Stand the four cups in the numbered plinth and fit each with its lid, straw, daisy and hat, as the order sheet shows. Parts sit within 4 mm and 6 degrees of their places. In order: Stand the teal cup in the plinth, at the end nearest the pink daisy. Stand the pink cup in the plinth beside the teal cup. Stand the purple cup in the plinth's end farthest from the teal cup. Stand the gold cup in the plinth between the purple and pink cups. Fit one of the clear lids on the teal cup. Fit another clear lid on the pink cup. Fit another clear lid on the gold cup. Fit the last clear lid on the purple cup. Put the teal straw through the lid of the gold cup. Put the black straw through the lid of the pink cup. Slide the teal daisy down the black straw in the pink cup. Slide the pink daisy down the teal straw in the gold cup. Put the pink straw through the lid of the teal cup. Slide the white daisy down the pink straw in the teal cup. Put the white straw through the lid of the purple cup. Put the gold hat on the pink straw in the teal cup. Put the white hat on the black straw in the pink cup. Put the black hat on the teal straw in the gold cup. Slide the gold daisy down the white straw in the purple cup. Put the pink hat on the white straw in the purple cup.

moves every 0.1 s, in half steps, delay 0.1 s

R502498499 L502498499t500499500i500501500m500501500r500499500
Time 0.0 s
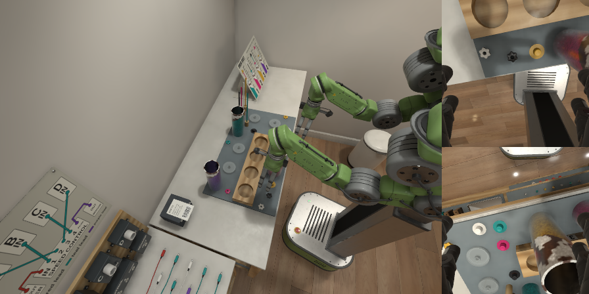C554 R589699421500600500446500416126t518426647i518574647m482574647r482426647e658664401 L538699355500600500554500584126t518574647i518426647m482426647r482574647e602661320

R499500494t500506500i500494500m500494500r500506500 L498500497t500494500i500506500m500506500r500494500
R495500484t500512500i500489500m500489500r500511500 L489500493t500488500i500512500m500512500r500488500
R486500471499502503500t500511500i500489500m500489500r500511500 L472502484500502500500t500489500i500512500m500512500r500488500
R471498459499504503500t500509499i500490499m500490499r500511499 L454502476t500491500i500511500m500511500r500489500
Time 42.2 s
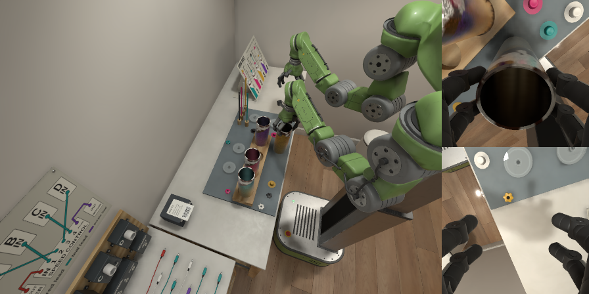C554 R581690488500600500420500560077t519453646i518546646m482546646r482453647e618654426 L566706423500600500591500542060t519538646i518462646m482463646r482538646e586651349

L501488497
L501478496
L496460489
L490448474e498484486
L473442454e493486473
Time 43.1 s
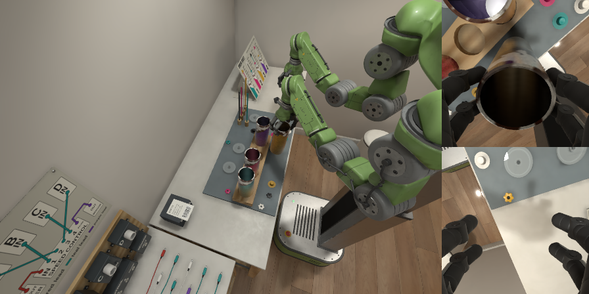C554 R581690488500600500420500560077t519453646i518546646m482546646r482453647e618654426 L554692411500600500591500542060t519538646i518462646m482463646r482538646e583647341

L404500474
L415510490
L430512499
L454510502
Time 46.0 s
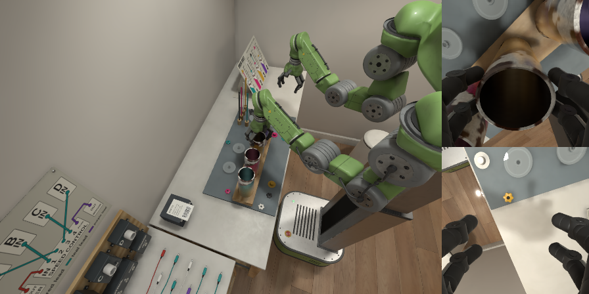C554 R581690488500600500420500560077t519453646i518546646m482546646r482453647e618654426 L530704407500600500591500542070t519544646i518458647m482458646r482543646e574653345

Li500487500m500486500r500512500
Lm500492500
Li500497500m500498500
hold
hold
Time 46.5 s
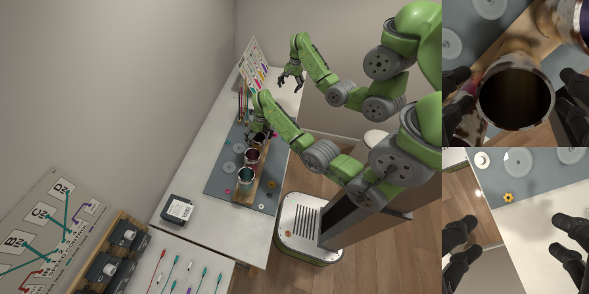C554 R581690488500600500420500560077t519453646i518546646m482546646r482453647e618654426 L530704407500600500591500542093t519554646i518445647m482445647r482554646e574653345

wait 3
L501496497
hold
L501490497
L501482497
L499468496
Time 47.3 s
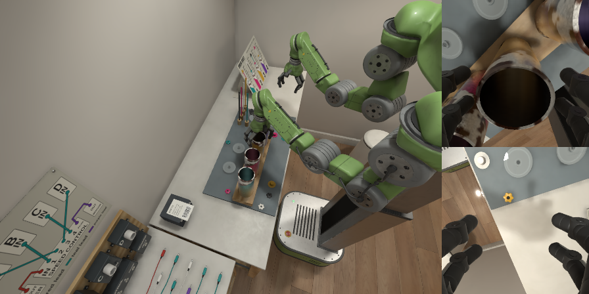C554 R581690488500600500420500560077t519453646i518546646m482546646r482453647e618654426 L530702407500600500591500542093t519554646i518445647m482445647r482554646e573652345

L494454496
L475444493
L446446488500498500500
L420462480500496500500
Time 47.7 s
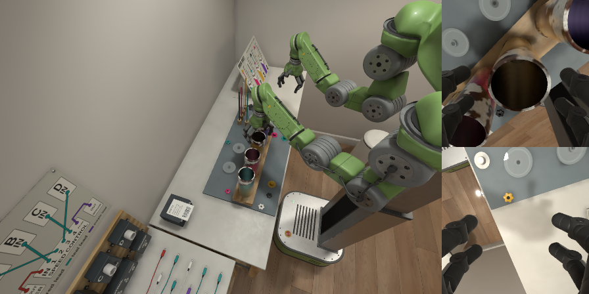C554 R581690488500600500420500560077t519453646i518546646m482546646r482453647e618654426 L527694407500600500591500542093t519554646i518445647m482445647r482554646e572648346

L401482473500494500500
L400508469500494500500
L410536468501494502500
L428564471501494502500
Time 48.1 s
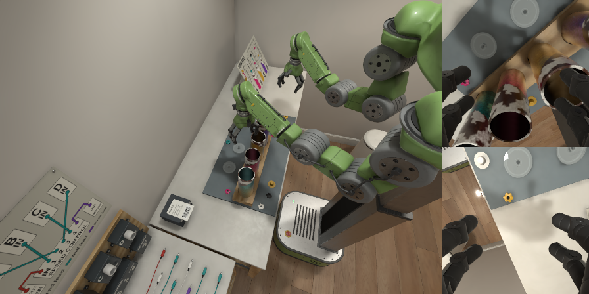C554 R581690488500600500420500560077t519453646i518546646m482546646r482453647e618654426 L508690403501600500589500545093t519554646i518445647m482445647r482554646e561643348

L446586477
L463602483503496503500
L476612485503496503500
L482614483501496504500
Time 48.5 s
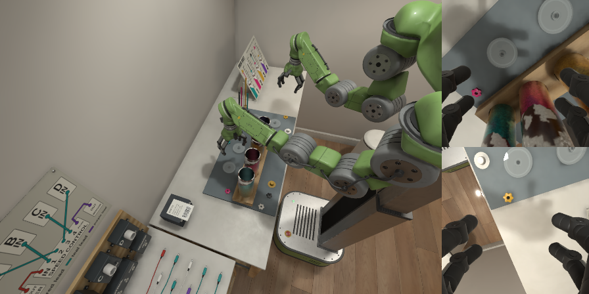C554 R581690488500600500420500560077t519453646i518546646m482546646r482453647e618654425 L496707398501600500588499548093t519554646i518445647m482445647r482554646e554648348

L486612483
L491606484501498502500
L494594483
L496570487
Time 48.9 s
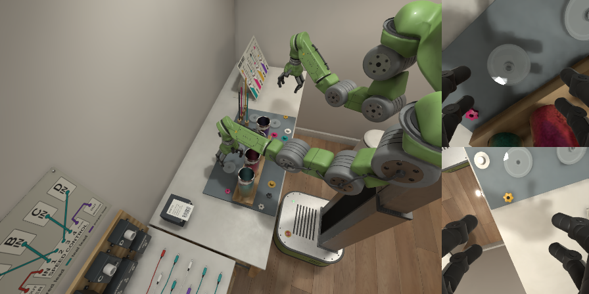C554 R581690488500600500420500560077t519453646i518546646m482546646r482453647e618654425 L492730395501600499587499550093t519554646i518445647m482445647r482554646e551655348

L499546490
L501524496
L503512497
hold
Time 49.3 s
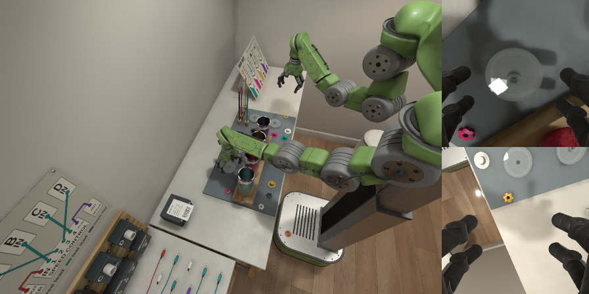C554 R581690488500600500420500560077t519453646i518546646m482546646r482453647e618654425 L491741393501600499586500550093t519554646i518445647m482445647r482554646e550657348

hold
hold
L499516498t499493500i500505500m500506500r500494500
L496530499t499487500i500511500m500511500r500488500
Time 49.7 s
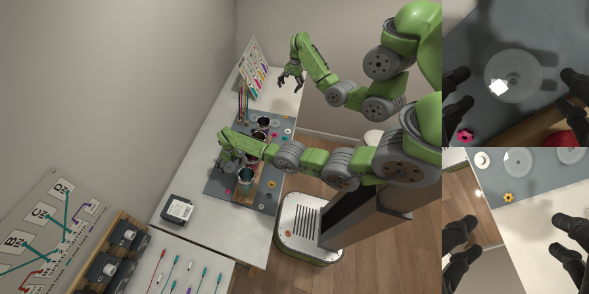C554 R581690488500600500420500560077t519453646i518546646m482546646r482453647e618654425 L491743394500600500586500550091t519553646i518446647m482446647r482554646e549657348

L497528499t500488500i500511500m500512500r500487500
L499516498503500501500t500493500i500512500m500512500r500487500
L501508497t500497500i500512500m500512500r500488500
Lt500498500i500511500m500510500r500495500
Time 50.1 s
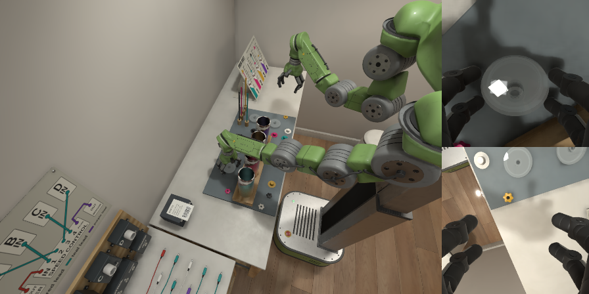C554 R581690488500600500420500560077t519453646i518546646m482546646r482453647e618654425 L490747394500600500586500550066t518541646i518459647m482460647r482539646e548656349

L501498497t500497500i500499500m500501500r500501500
Lt500496500m500498500
Li500506499m500506499r500493499
Lt500491499i500519497m500518497r500482498
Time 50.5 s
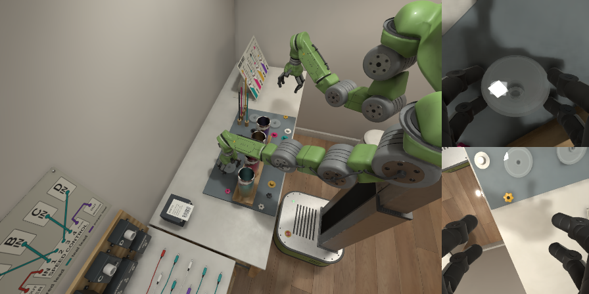C554 R581690488500600500420500560077t519453646i518546646m482546646r482453647e618654425 L490747394500600501586500550064t518539646i518459647m482461647r482540646e548656349

Lt500485497i500529493m500528493r500474495
Lt500483496i500528493m500528493r500473494
Li500526494m500526494
Lm500525494
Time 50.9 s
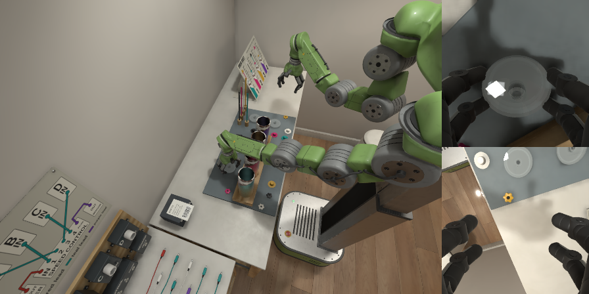C554 R581690488500600500420500560077t519453646i518546646m482546646r482453647e618654425 L490747394500600501586500550059t519538646i518463646m482465646r482539646e548656349

L501496497r500473494
L501488497
L503476495
L500458487
L497440478e514508479
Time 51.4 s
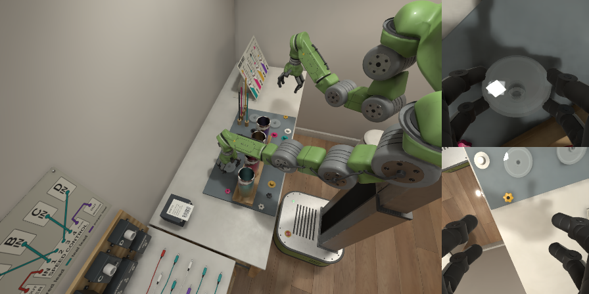C554 R581690488500600500420500560077t519453646i518546646m482546646r482453647e618654425 L490744393500600501586500550059t519538646i518463646m482465646r482539646e549657348

L494420468e515506474
L493406460498502501500e512500473
L492398456
L492398454499502498500
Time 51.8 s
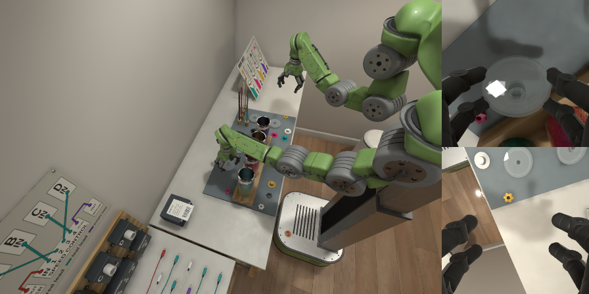C554 R581689488500600500420500560077t519453646i518546646m482546646r482453647e618653425 L489730388499600501587501550059t519538646i518463646m482465646r482539646e553658343

L497398453499504498500
L503400451
L510400446
L518404446499502496500
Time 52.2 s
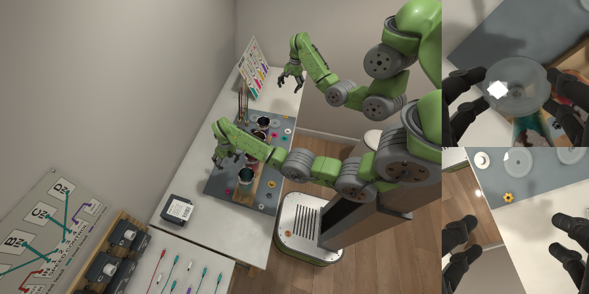C554 R581690488500600500420500560077t519453646i518546646m482546646r482453647e618654425 L488706378498600501588501548059t519538646i518463646m482465646r482539646e556653336

L534414441
L546428435
L562454432497502499500
L572478435
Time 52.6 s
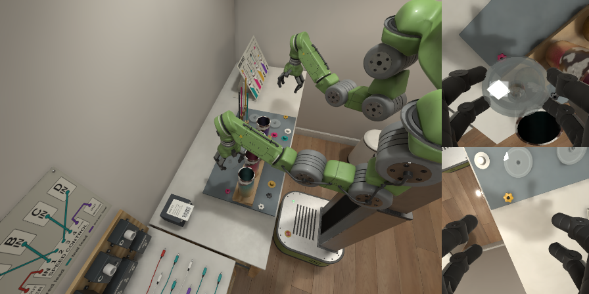C554 R581690488500600500420500560077t519453646i518546646m482546646r482453647e618654425 L494691367499600501588500547059t519538646i518463646m482465646r482539646e561649331

L573502445
L564514456499500496500
L545518471
L528514483
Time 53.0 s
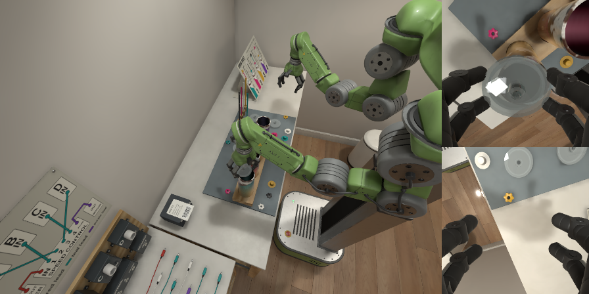C554 R581690488500600500420500560077t519453646i518546646m482546646r482453647e618654426 L510690355498600501589501546059t519538646i518463646m482465646r482539646e577651322

L512510492
hold
L501500497
hold
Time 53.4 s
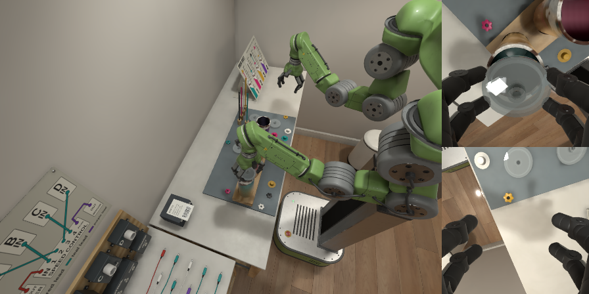C554 R581690488500600500420500560077t519453646i518546646m482546646r482453647e618654426 L512691354499600500589500546059t519538646i518463646m482465646r482539646e578651321

hold
L501502502
L496504506
L494508506
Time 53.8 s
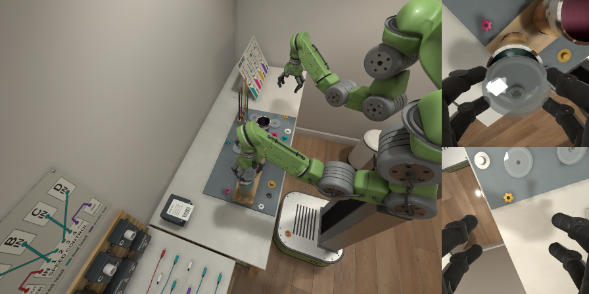C554 R581690488500600500420500560077t519453646i518546646m482546646r482453647e618654426 L512692354500600500589500546059t519538646i518463646m482465646r482539646e578651321

L497514503
L500520500
L502524499
L502526499
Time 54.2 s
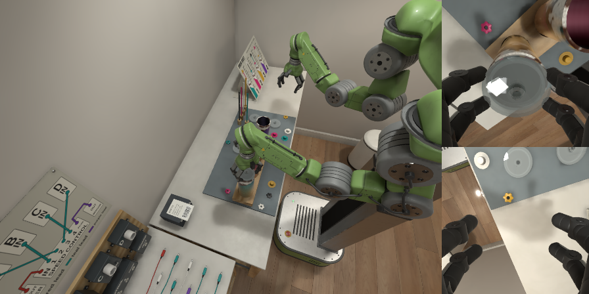C554 R581690488500600500420500560077t519453646i518546646m482546646r482453647e618654426 L511695355500600500589500546059t519538646i518463646m482465646r482539646e577653322

L503524497e500526500
L503524497e500524500
L503528497e502518499
L501532497
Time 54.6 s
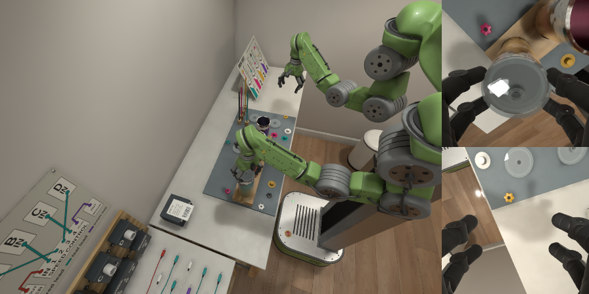C554 R582690488500600500420500560077t519453646i518546646m482546646r482453647e618654426 L511697355499600501589501546059t519538646i518463646m482464646r482538646e577656322

L501534496
hold
L503532497
L503522497
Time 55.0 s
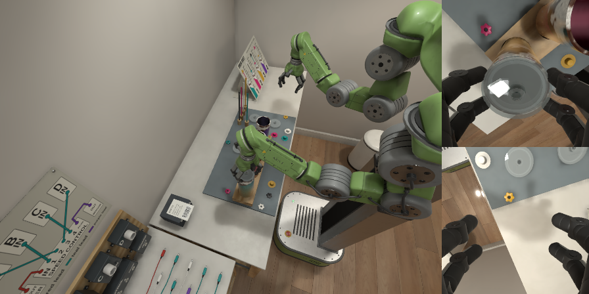C554 R582690488500600500420499560077t519453646i518546646m482546646r482453647e618654426 L511698355498600501589501546059t519538645i518463646m482465645r482538646e577656322

L503510495
L501504497
L501498497
L503498497
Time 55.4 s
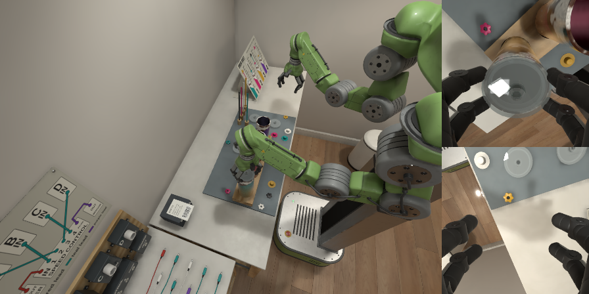C554 R581690488500600500420500560077t519453646i518546646m482546646r482453647e618654426 L510697355500600500589500546059t519538645i518463646m482465646r482538646e577655322

L503498497
hold
hold
Lt500487499i500519497m500519497r500480497
Lt500496499i500507499m500507499r500493499
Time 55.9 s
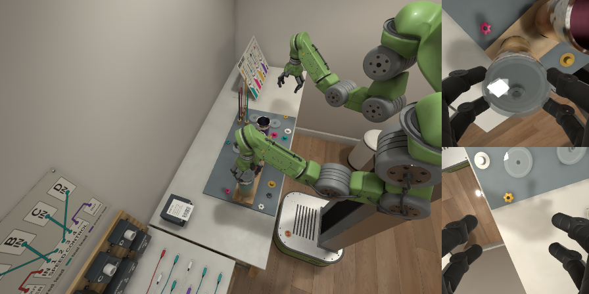C554 R581690488500600500420500560077t519453646i518546646m482546646r482453647e618654426 L511697355500600500589500546060t519539646i518463646m482464646r482539646e577655322

L501498497t500501500i500499500m500499500r500501500
Lt500501500i500499500m500499500r500501500
Lt500501500i500499500m500498500r500501500
Lt500502500i500498500m500498500r500502500
Lm500498500
Lt500502500i500498500
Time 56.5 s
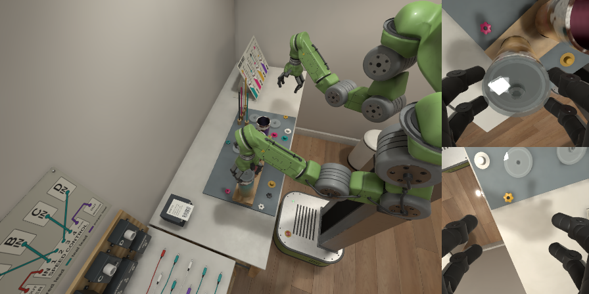C554 R581690488500600500420500560077t519453646i518546646m482546646r482453647e618654426 L511697355500600500589500546065t519541646i518460646m482462646r482542646e577655322

Lt499500500m500498500
Lm500497500
hold
L502496499
L504492499t500500501
L504484499
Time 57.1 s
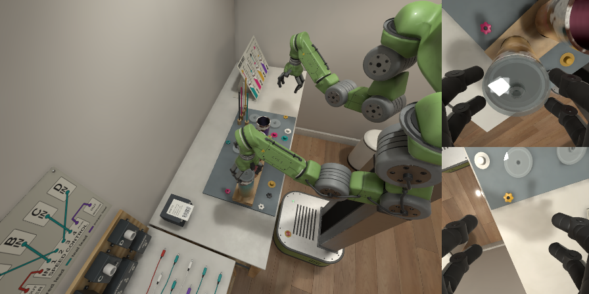C554 R581690488500600500420500560077t519453646i518546646m482546646r482453647e618654426 L511696355500600500589500546067t518542646i518459646m482458646r482542646e577655322

L504478499
L501482497
hold
hold
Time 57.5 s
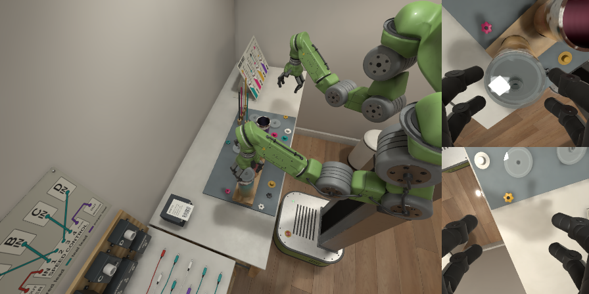C554 R581690488500600500420500560077t519453646i518546646m482546646r482453647e618654426 L511693355500600500589500546067t518542647i518459646m482458646r482542646e577653322

hold
hold
hold
L502500499
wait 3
Lt500494500i500506501m500506501r500494501
Lt500489500i500511501m500511501r500489501
Lt500488500i500512500m500512500r500488500
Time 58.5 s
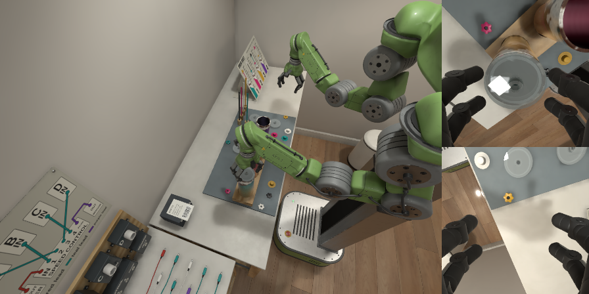C554 R581690488500600500420500560077t519453646i518546646m482546646r482453647e618654426 L511693355500600500589500546065t518541647i518459646m482459646r482541646e577653322

Lt500496500i500503500m500503500r500497500
Lt500494499i500509498m500508498r500492498
Lt500497500i500503500m500502500r500498500
Lt500496500i500504500m500504500r500495500
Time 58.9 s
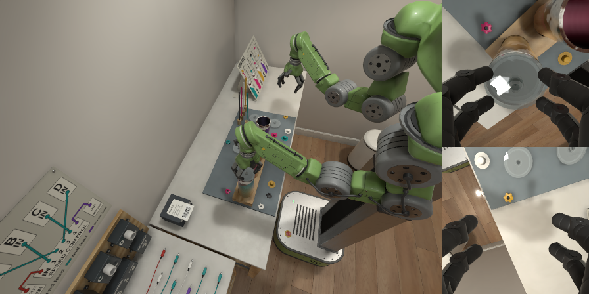C554 R581690488500600500420500560077t519453646i518546646m482546646r482453647e618654426 L511693355500600500589500546042t518529646i518471646m482470646r482530646e577653322

Lt500494499i500508499m500508499r500492499
Lt500499500i500501500m500501500r500499500
Li500499500r500500501
Lm500497501
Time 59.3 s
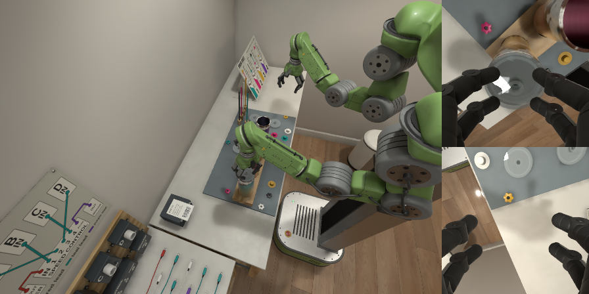C554 R581690488500600500420500560077t519453646i518546646m482546646r482453647e618654426 L511693355500600500589500546034t518526646i518475646m482474646r482526646e577653322

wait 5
L502502499
L502504499
L501510497
L501518497
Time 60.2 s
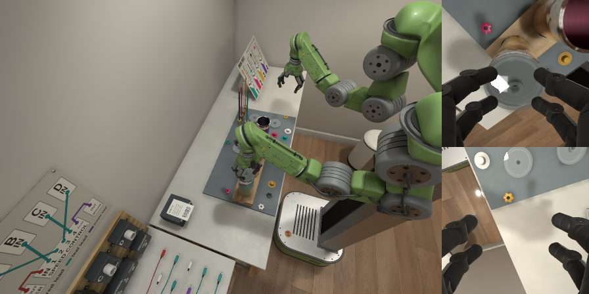C554 R581690488500600500420500560077t519453646i518546646m482546646r482453647e618654426 L511694355500600500589500546037t518527646i518473646m482472647r482527647e577653322

L501524497
L503530497m500501500
L503532497
L501534497i500500501m500501501r500500501
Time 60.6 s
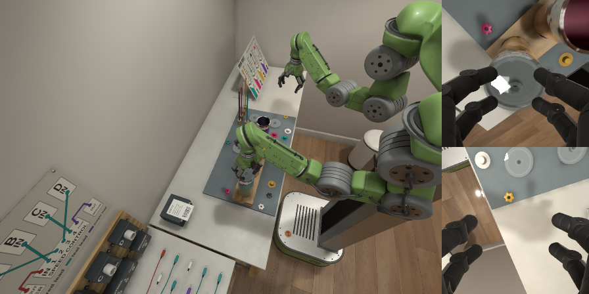C554 R582689488500600500420500560077t519453646i518546646m482546646r482453647e618654426 L511694356499600501589501546037t518526646i518473646m482472646r482527646e577653322

L501536496t500501501
hold
L503530497t500498500i500503500m500503500r500497500
L503520497t500494499i500509498m500509499r500492499
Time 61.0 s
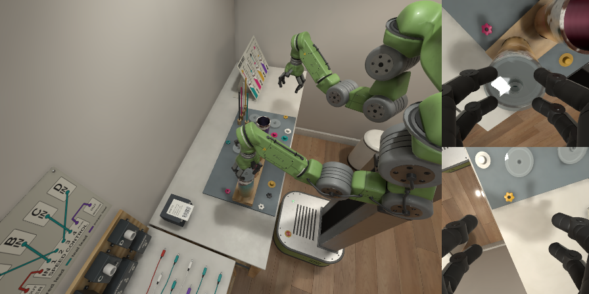C554 R582690488499600500420499560077t519453646i518546646m482546646r482453647e618654426 L511694356499600501589501546037t518526646i518473646m482472646r482527646e577653322

L501512496t500491498i500513497m500513497r500488498
L501504496t500492498i500511497m500512497r500489498
L503502497t500495499i500503499m500508499r500495499
L503500495t500506502i500490503m500492503r500509503
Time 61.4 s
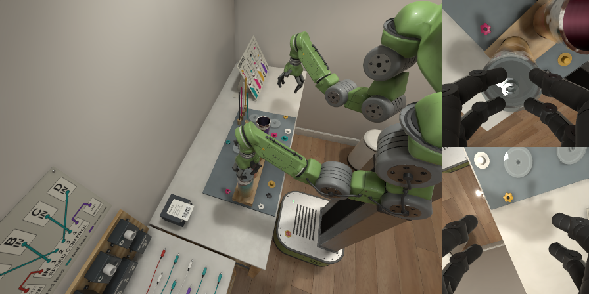C554 R581690488500600500420500560077t519453646i518546646m482546646r482453647e618654426 L511694356500600501589500546020t518520645i518484644m482483644r482517644e577653322

Lt500509503i500489503m500490503r500510503
Lt500508502
Lm500495501r500505501
Lm500496500r500504500
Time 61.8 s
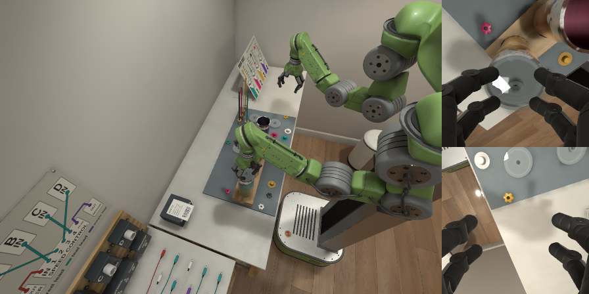C554 R581690488500600500420500560077t519453646i518546646m482546646r482453647e618654426 L511694355500600500589500546037t518528647i518474646m482475646r482525646e577653322

R499500496500498500500t500497500i500504500m500504500r500497500 L502498499t500505500i500496500m500493500r500507500
R493502492500494500500t500492500i500509500m500509500r500492500 Lt500511499i500491500m500487500r500514500
R482506485500488500500i500508500 L501498497t500515499i500486500m500485500r500516500
R466514473500478500500e494504489 Lt500514499i500483500m500485500r500516500
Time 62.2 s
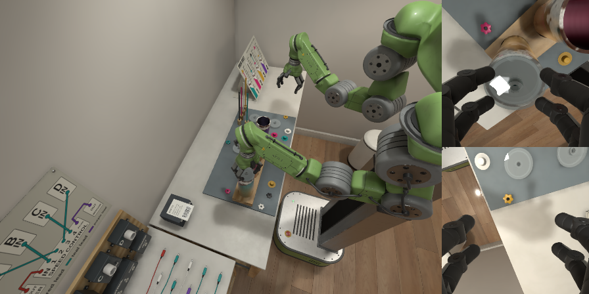C554 R580690487500600500418500558088t519448646i518552647m482552647r482448647e618654425 L511694356500600500589500546051t518536647i518469647m482466646r482534646e577653322

R450520462500468500500e491506484 L501498497t500508500r500510500
R435528449500460500500e490508482 L501498497
R426532440501454502500e486512482 L501494497
R421534437501450502500e482514485 L501486497
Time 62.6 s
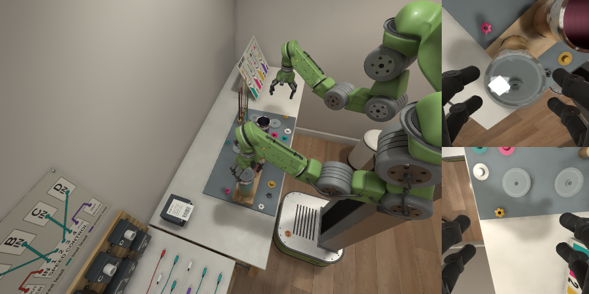C554 R568695479500600500407500536093t519445646i518555647m482555647r482445647e616655423 L511694355500600500589500546076t518546646i518454647m482454646r482546647e577652322

R419534438501448502500e477514488 L497478497500498500500
R417532438501448502500 L486468494500492500500e483486506
R416528441499446503500 L470464484500488500500e471480507
R414526442498446501500 L444464470500484500500e456476506
